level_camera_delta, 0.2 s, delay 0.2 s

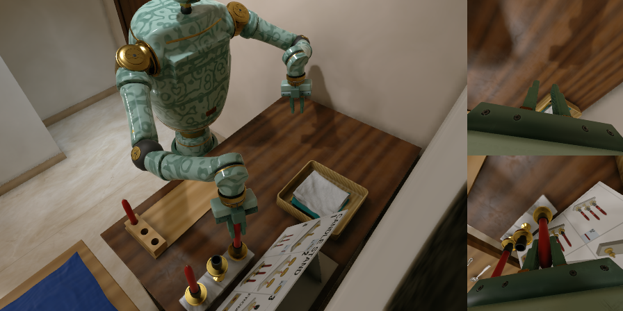R -6 717 405, 7 98 -20, 95 -1 31, 20. L 238 718 943, 15 98 -13, 95 -18 -25, 24. Base. Camera 897, -2 72 69, 100 2 0

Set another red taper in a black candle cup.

R500501500501500500524 L500500499
